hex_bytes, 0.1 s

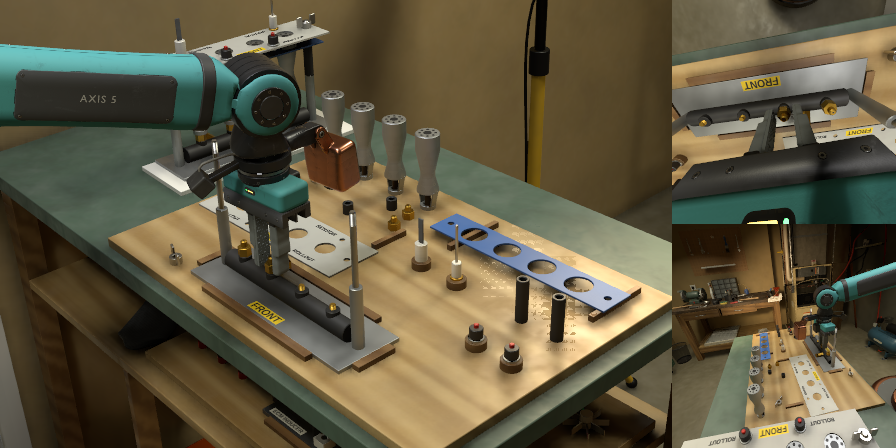R -114 687 1157, 0 100 0, -70 0 72, 24. Camera 1608, -2 48 87, 100 5 0

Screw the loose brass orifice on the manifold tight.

8008008008018045F3C70
